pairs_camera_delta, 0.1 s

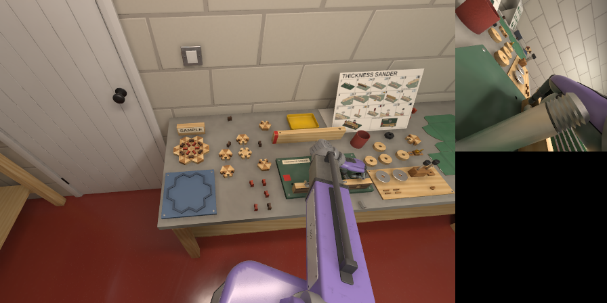R 545 116 896, 38 80 46, 92 -27 -29, 11, tips 15 26 122, 15 69 123, 6 36 86, -9 31 77, -18 32 69. Base. Camera 831, 0 -60 -80

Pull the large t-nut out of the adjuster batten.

position x=+0 y=+1 z=+0 rotation rx=-0.1 ry=+0.8 rz=-0.6 grip=-5 thumb thumb_x=+0 thumb_y=+4 thumb_z=+0 index index_x=+0 index_y=-6 index_z=+0 middle middle_x=+0 middle_y=+0 middle_z=+1 ring ring_x=+0 ring_y=+0 ring_z=+0 little little_x=+0 little_y=+0 little_z=+1 | base forward=+0 left=+0 turn_left=+0.0
